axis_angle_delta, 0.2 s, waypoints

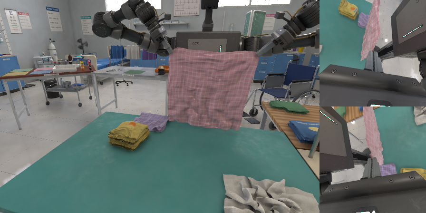R 311 -184 1204, -12 57 -82, 99 -3 -16, 2. L 342 224 1202, -21 -68 -70, -98 14 16, 2. Base. Camera 1242 -55 1277, -91 -18 -37, -19 98 0

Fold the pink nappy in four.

right position: 0.0 0.0 0.0; gripper: 0.1
left position: 0.0 0.0 0.0; gripper: 0.0
base: 0.0 0.0 0.0
